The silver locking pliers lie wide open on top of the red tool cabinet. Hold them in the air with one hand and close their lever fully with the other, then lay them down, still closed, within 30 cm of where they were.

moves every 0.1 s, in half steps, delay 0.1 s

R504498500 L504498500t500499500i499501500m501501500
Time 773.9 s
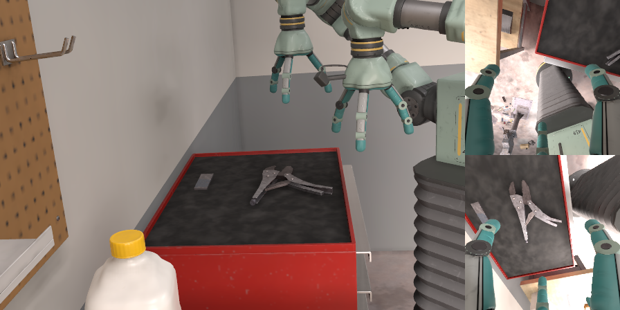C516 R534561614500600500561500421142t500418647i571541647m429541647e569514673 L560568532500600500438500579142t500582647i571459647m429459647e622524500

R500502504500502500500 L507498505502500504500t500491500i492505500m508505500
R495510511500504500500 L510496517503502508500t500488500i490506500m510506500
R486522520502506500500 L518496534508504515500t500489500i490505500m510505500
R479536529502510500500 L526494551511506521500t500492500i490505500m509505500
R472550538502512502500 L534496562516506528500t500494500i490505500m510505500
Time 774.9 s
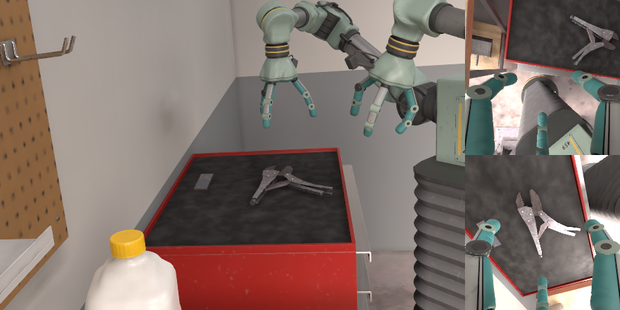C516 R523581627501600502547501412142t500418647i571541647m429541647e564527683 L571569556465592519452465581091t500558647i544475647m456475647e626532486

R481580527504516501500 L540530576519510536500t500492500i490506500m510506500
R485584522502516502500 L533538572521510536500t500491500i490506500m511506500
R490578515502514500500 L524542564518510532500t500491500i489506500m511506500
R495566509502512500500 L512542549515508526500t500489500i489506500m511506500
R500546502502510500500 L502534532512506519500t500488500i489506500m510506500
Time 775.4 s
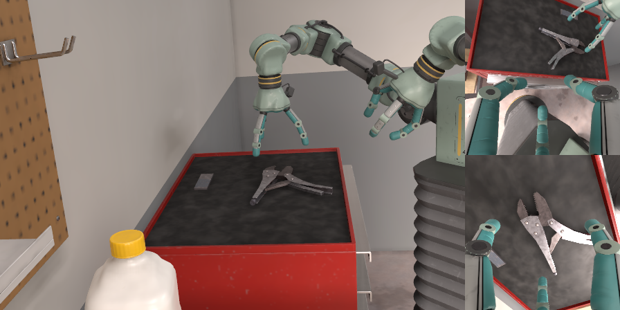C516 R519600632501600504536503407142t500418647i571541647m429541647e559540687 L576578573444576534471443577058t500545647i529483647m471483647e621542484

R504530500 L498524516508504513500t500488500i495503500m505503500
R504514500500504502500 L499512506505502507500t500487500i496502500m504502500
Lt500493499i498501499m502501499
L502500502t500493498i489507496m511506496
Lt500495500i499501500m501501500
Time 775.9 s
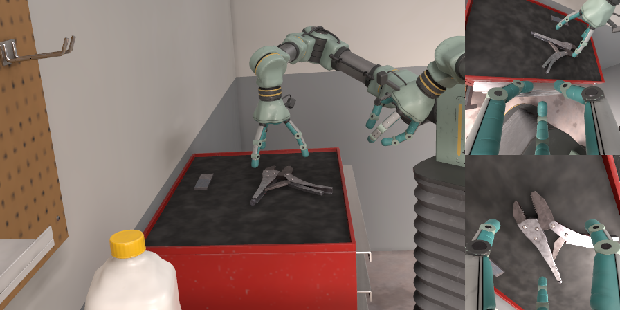C516 R519605632501600505533504406142t500418647i571541647m429541647e558542688 L575581575440571538475439575035t500529646i520488646m479488646e619547484

Lt500494498i493504497m507504497
Lt500487496i487507494m513507494
Lt500500501i504498501m497498501
Lt500503502
R506494499 L506496497
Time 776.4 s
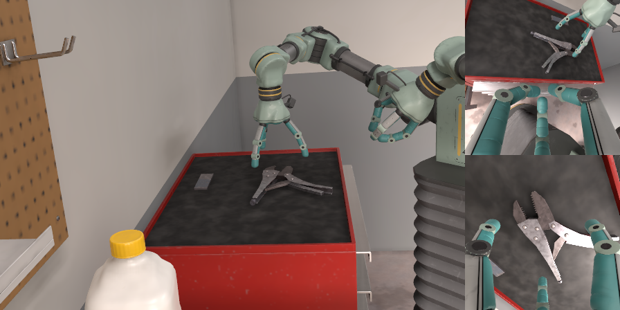C516 R519605632501600505533504406142t500418647i571541647m429541647e558542688 L575582575441571538475439575025t500523646i517490645m483490645e619547484

hold
hold
R504496501
hold
hold
R502510500
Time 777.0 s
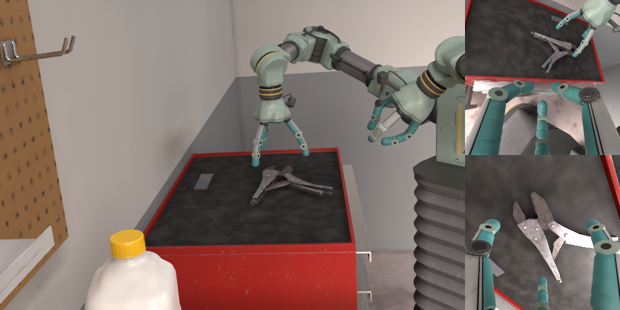C516 R520604632501600505533504406142t500418647i571541647m429541647e558542688 L575581575441571538475439575033t500525646i522488646m479488646e619547483

R502524500
R500540500
R500548500
R500550502
R502546502
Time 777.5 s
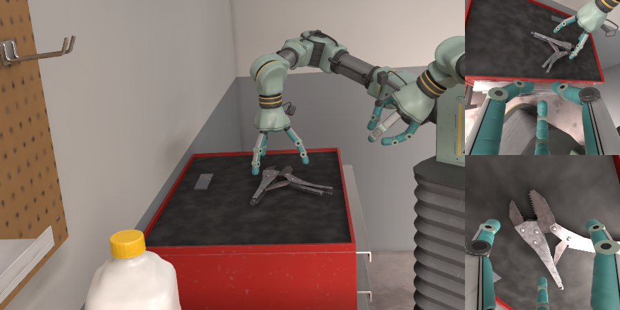C516 R519613632501600505533504406142t500418647i571541647m429541647e556547688 L575581575441571538475439575033t500525646i522488646m479488646e619547483

R502538500500500500500
R504530500
R504518500
R504510501
hold
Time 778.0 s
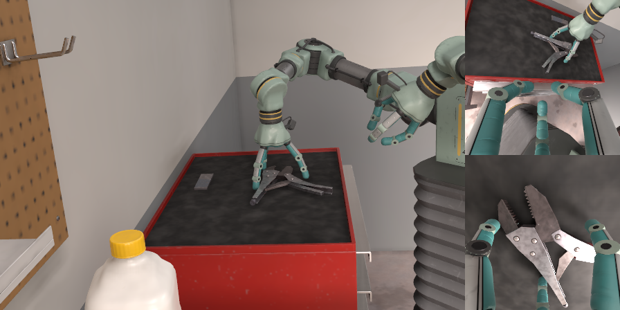C516 R519620632501600505533504406142t500418646i571541647m429541647e555551689 L575581575441571538475439575033t500525646i522488646m479488646e619547483

R504500500
hold
Ri497498500m504498500
Ri496498500
Ri496498500m505498500
Ri496498499m505497500
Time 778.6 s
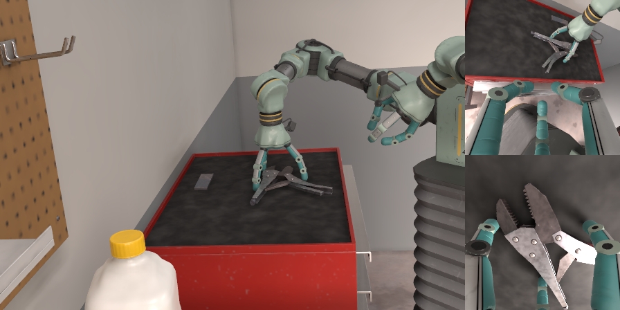C516 R519621632501600505533504406141t500417646i565538647m433538646e554551689 L575581575441571538475439575033t500525646i522488646m479488646e619547483

Ri496498500m506497501
Ri496498500m506497501
Ri496497500m506497501
Ri496497500m506497501
Ri496498500m506497501
R504498501i496498500m506497501
Ri496498500m506497501
Ri496498500m506497501
Ri496498500m506497501
Ri496497500m506497501
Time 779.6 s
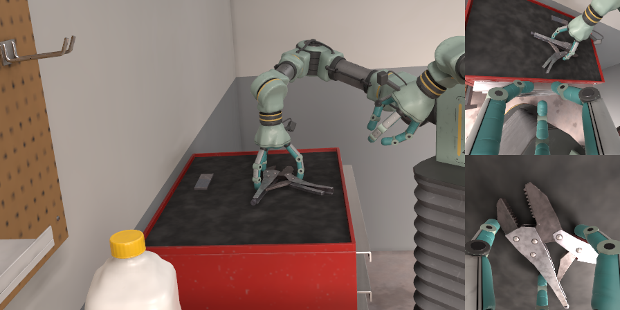C516 R519621632501600504533504406129t500418647i556532647m438535646e555552689 L575581575441571538475439575033t500525646i522488646m479488646e619547483

Ri496497500
Ri496497500m502500501
Rt500503500i499499500m503499501
Rt500514503i485492500m517491502
Rt500525505i472484497m533483500
Rt500531505i462479493m543477497
Ri463481492m538482496
R504504501t500525497i457478485m536489492
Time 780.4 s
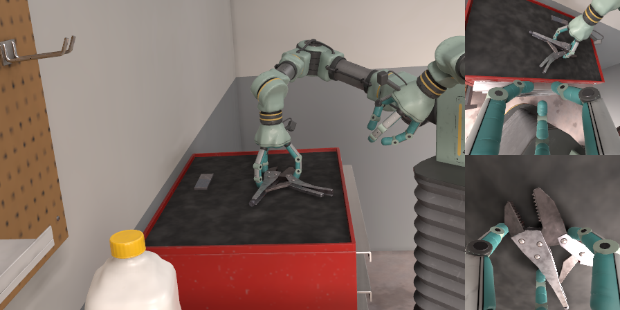C516 R519621632500600504533504406099t500435650i547525647m451522647e555552689 L575581575441571538475439575033t500525646i522488646m479488646e619547483

R504506501t500525496i456476484m531498493
R504508501t500523496i462477488m530502494
R504510501i463474488m529505494
R504510501t501520498i464473488m530507494
Rt501519499i464472488m531509494
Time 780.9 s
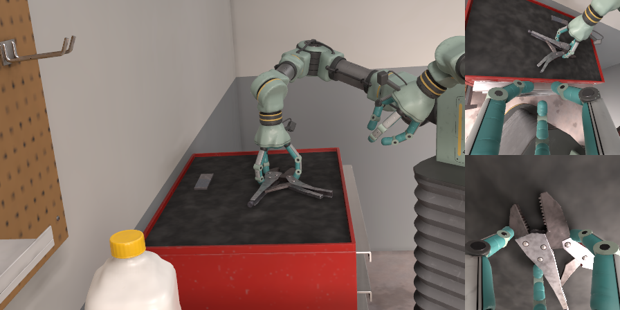C516 R519621632501600504533503406088t500442648i546529646m459514646e555552689 L575581575441571538475439575033t500525646i522488646m479488646e619547483

hold
Rt501517499i463471488m530511494
hold
Rt501516499i463470488m529513494
R508504501
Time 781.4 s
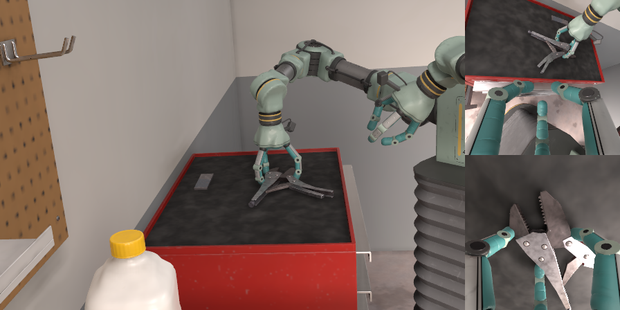C516 R518621632501600504532503405088t500443648i549529646m461516645e555552689 L575581575441571538475439575033t500525646i522488646m479488646e619547483

R508500501t501515499m527512495
R506494501t501515499
R506488501t502515500m524509496
R504482501t502514500m523509496
R504472500t502514500i457472488m521508496
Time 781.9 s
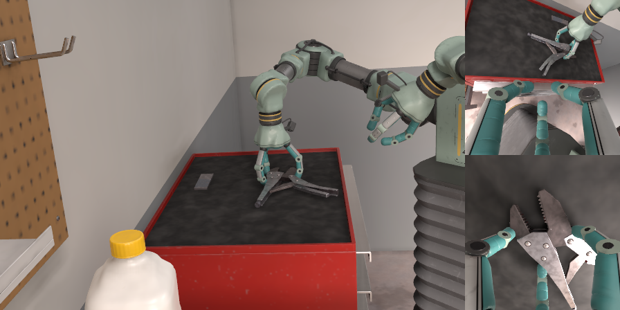C516 R519621632502600504532503405088t500444647i553528646m464520646e555552689 L575581575441571538475439575033t500525646i522488646m479488646e619547483

R504460498t502514500e501482494
R505448493t502514499i456473488
R510434481500496500500t502514499 L498504502
R516428468t502514499m521507495 L491514507
R522438449498494500500t502513500 L485528510
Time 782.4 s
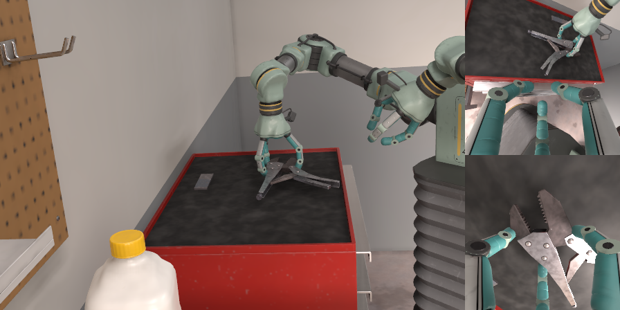C516 R520611630501600506534505406088t500445647i553528646m465521647e556543686 L574582575441571538475439575033t500525646i522488646m479488646e618547484

R525454439498494498500t502513500 L485540510
R525470439t502513500 L487546510
R522482447498496498500t502513500 L489542509
R518490464t502513500 L493530507
R511492478t502513500 L499518504
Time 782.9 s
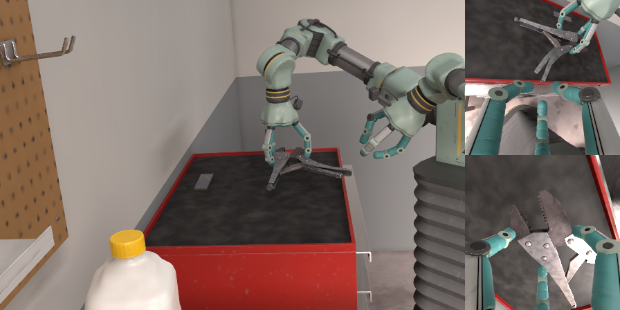C516 R524604617501600506537505407088t500444648i553528646m465521647e553535677 L570592577441571538475439575033t500525646i522488646m479488646e614554486

R509492491t502513499 L502508502
R505494495t502513499
Rt502513499
Rt502513500
R502494500498500500500t502513500
Rt502513500 L502498502
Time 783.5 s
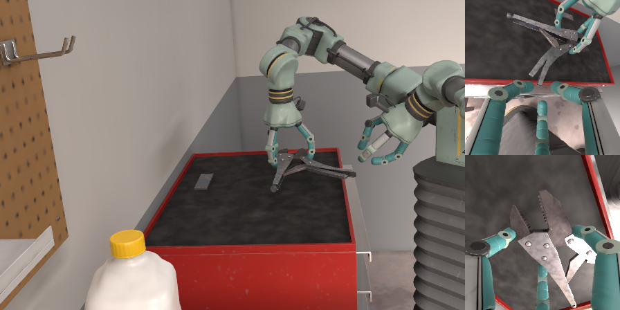C516 R525604615501600505538504407088t500444648i553528646m465521647e553534676 L570594578441571538475439575033t500525646i522488646m479488646e614555486

Rt502513500 L500506504500498500500
Rt502513500 L499518508500496502500
Rt502513500 L494532513502494502500
Rt502513500 L488540518502494502500
Rt502513500i456473488 L484542520502496502500
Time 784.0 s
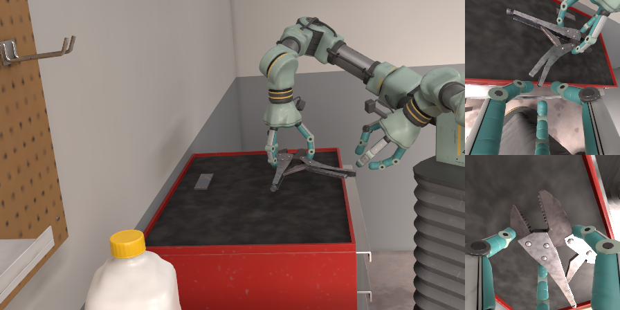C516 R525604615501600505538504407088t500444648i553528646m465521647e553535676 L568599580439570537473438574033t500525646i522488646m479488646e610558489

Rt502513499 L484536518
Rt502513499 L488526514500498502500
Rt502513499m522506495 L493514507t500496500i497502500m503502500
R506492499t502513500 L496504502t500495500i496502500m504502500
Rt502513500 L496500502i496502500m504502500
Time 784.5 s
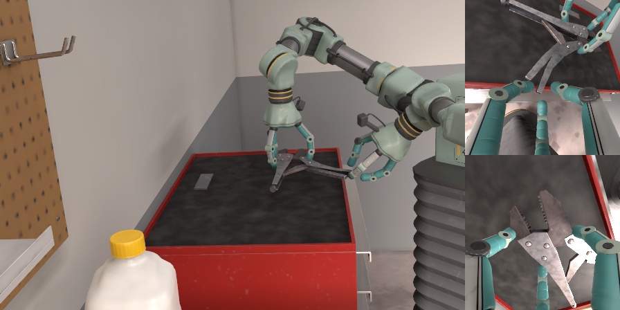C516 R525604615501600505538504407088t500445648i553529646m464521647e553534676 L564605583438569536473437573029t500522646i520489646m481489646e607563492

Rt502513500 L496498500t500495500i496502500m504502500
Rt502513499 L496498500t500495500i496502500m504502500
Rt502513499 L496496500t500495500i496502500m504503500
Rt502513499 L496496500t500495500i496502500m504503500
Rt502512500 Lt500495500i496502500m504503500
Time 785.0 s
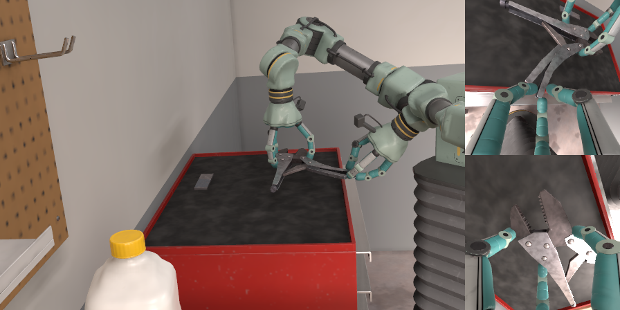C516 R525603615501600505538504407088t500445647i552529646m464521647e553534676 L563605583438569536473437573017t500515646i515491646m486492647e607563492

Rt502512500 Lt500495500i496502500m504502500
Rt502512500 L500496502t500501500i500501500m505502500
Rt502512499 L495494505m505502500
Rt502512499 L491494507500502500500t500498499i498502499m501500499
Rt502513499 L489492509t500488495i486509492m512507492
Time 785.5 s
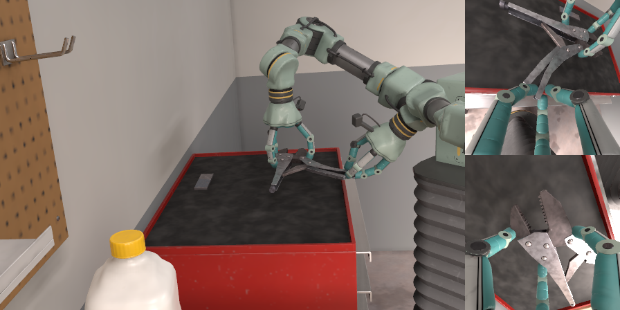C516 R525603615501600505537504407088t500445647i552529646m464520647e553534676 L562605584438570536473438573011t500514647i513490647m490495647e607563493

R504494500498498500500t502513500 L487492508500504500500t500479489i476517483m522512483
R506494499498496500500t502513500 L487490506500506502500t500476485i471522475m528515476
Rt502513500m523507494 L486492502500506502500t500480487m525513479
R508494497500496498500t502513500 L486494500502508502500i474524476
R508496497500496498500t502513500i456475488 L484494498502510502500
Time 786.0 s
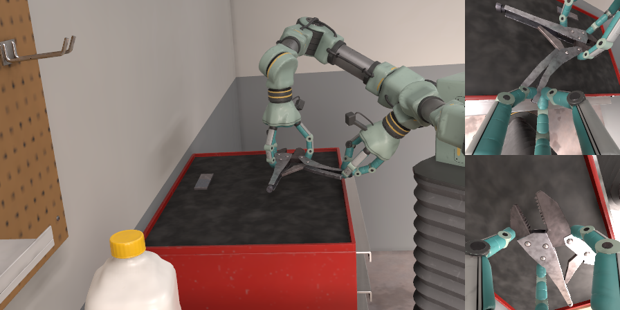C516 R524603615501600505538504408088t500444647i552526646m462519647e553535676 L559604584439570538475438574002t500506644i509488646m494498644e606563493

R508496497500494500500t502513500 L483494496502512502500t500482488
R508494497498494500500t502513500m526509494 L483494496500512502500
R510494497498494500500t502513500 L484494498500512502500t500481487
R510494499498494500500t502512500i455478489m528509494 L484494498502512502500
Rt502512500 L485496496502512502500
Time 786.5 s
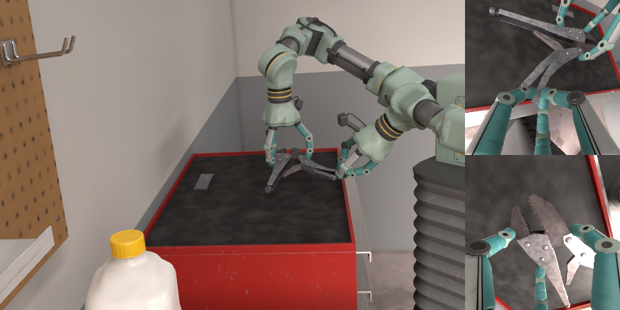C516 R524603615501600505541504409090t500444648i553524646m460518647e553534676 L555604583443570543482438576002t500506644i509488646m494498644e608565491

R508496497500494500500t502512499i453479488 L485496496502514502500
R508496497500494500500t502511500i453480488m529508493 L487494496500514502500
R508496497500494500500t502511500i452480488 L487494496500514502500
R506494499498494500500t502510500 L487494496500514502500
R506494499498494500500t502510500 L487496496500514502500
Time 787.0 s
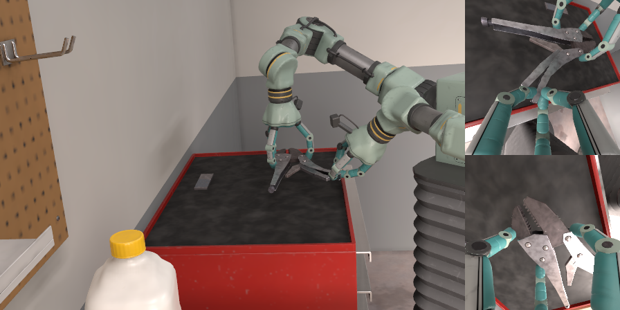C516 R525603615501600505545504411091t500445648i554525646m459518647e553534676 L552604582449570550491438578002t500506644i509488646m494498644e609568488

R506494499500494502500t502510500i451480488m530507493 L485496496500516500500
R506496497500494502500t502510500m531507493 L485496496500516500500
R506496497500494502500t502509500i451480488 L483496496502516500500
R506496499500494500500t502509500 L483494496502516502500
R506496499500494500500t502509500i450480488m531506493 L483494496500518502500
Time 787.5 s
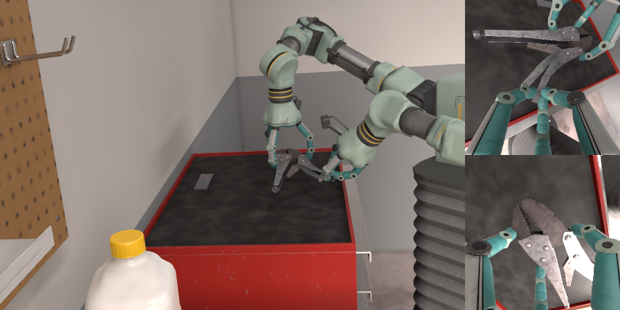C516 R525603615501600505549504413091t500445648i554527646m459519647e553534676 L548604581455570556501438578002t500506644i509488646m494498644e609570487

R504494500500492500500t502509500 L483494496500520502500
R504494500500492502500t502509500 L481496496500520502500
R504494500500494502500t502509500 L481496496500520500500
R504496500500494502500t502508500 L481496496500520500500
R504496500500494502500t502508499 L481494496500518500500
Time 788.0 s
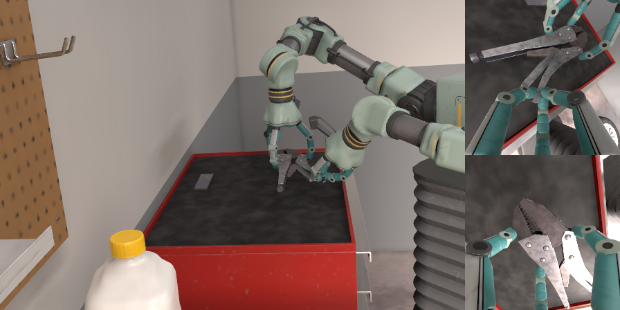C516 R525603615501600505554503416091t500446648i554529647m459519647e553534676 L543604580465570562515438577002t500506644i509488646m495498643e608572489

R504496500500494502500t502509499 L481494496500516500500
R504494501500494502500t502509500 L481494496500516500500
R504494501500494502500t502509500 L483494496500516500500
Rt502509500 L485496496500514500500
R504496500502496502500t502509500 L485496496500512502500
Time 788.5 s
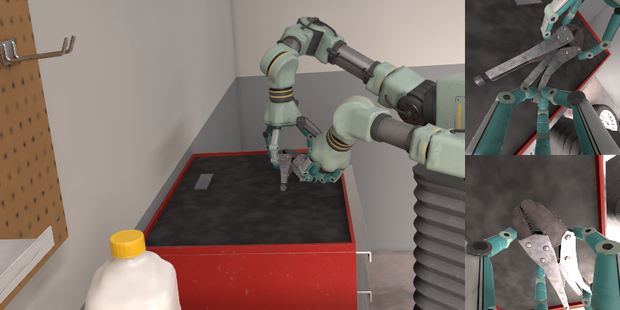C516 R525603615500600504557503418091t500446648i551532647m458518647e553534677 L539604579474570566525438575002t500507644i509489646m494498643e605573493

Rt502508500i454473488m532507493 L488496497500508502500
R506496499500494500500t502508499 L492496499500506500500
R506494499500494500500t502508499i455472488m533510493 L498494498500504500500
Rt502508499i456471488 L500494500
Rt502508500
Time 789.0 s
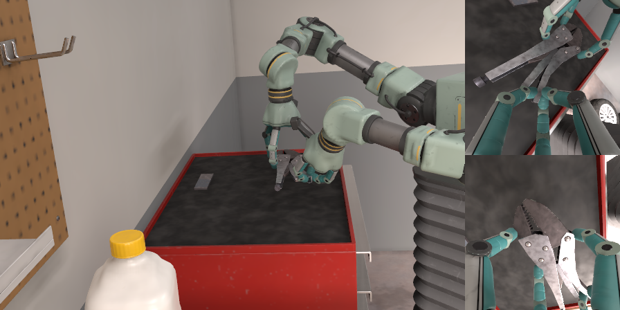C516 R524603615501600504557503418090t500446648i550533647m457516646e553534676 L537604579477570568529438573002t500507644i509489646m494499643e604574494

Rt502508500
Rt502508500i457470488m533511493
R508496499t502509499 L502498500i475524477
R508502499t502509499 L502504500
R508510499t502509499i457470487 L502512500
R508520497t502509499i457469487m532512493e485516496 L502520500
R508528497t502509499 L500528498
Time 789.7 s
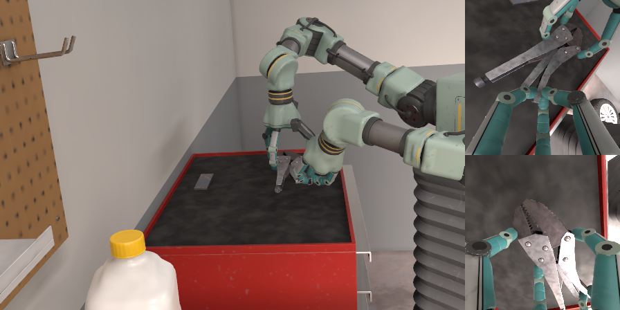C516 R525606615501600505557504418090t500446648i550532647m457516646e552536676 L537606579477570568529438573002t500507644i508489646m494499643e604575494

R506534497t502509500 L500536498
R506538499t502510500 L500540500
R508538499t502510500i458469488 L502540500
R508536499t502510500 L502538500t500479486i476525477
R508530499t502510500i458468488 L502532500
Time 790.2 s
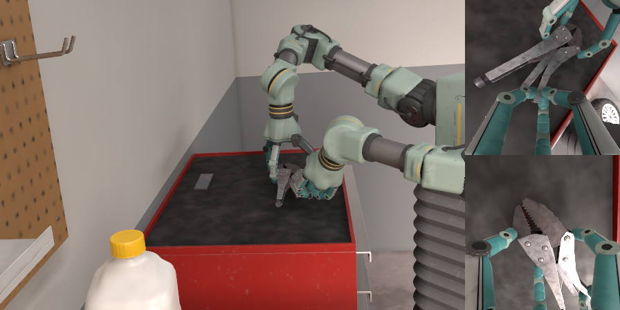C516 R524614615501600505557503418090t500446648i550532647m457515646e550539677 L537614579477570568529438573002t500507644i508489646m494499643e604580494

R508524499t502510500m531513494 L502526500
R508518499t502510500 L502518498
R508512499t502511499 L502512498
R508506499t502511499 L502506498
Rt502511499i458467487 L502504500
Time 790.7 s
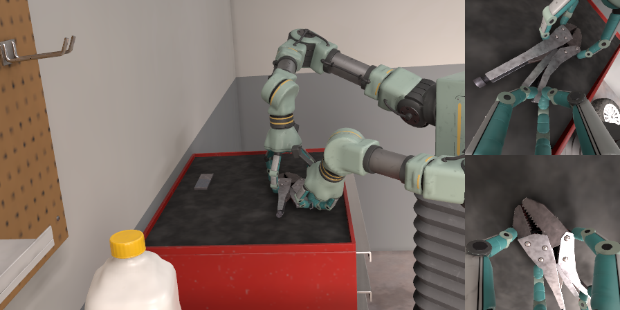C516 R524620615501600505557503418090t500446648i551531647m457515646e548542676 L537620579477570568529438573002t500507644i509489646m494499643e605584494

R508498499t502511499m531514494
Rt502511499 Lt499479486i477526478
Rt502511499
Rt502511499i459467487
Rt502511499m530514494
R508498499502494502500t501507501i468474494m523509497 Lt499483490i479518484m519509486
Rt501503500i489491500m507501499 Lt500494497i493507496m507503496
R508498499t500499500i500501500m499500500 Lt500501500i501500500m499500500
